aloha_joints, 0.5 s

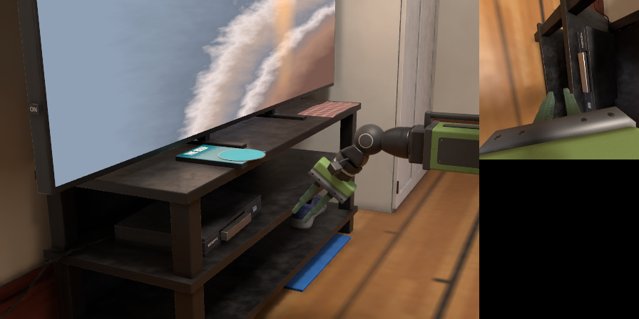R joints -90 13 7 -51 79, 28 692 387, -9 62 -78, -11 77 63, 24. Torso joints 86. Camera -1323 147 911, 85 45 -25, 47 -88 -2
[-1.568, 0.013, 0.119, -0.899, 1.382, 0.21, 0.086]

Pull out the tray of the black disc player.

[-1.568, 0.013, 0.119, -0.898, 1.382, 0.21, 0.028]
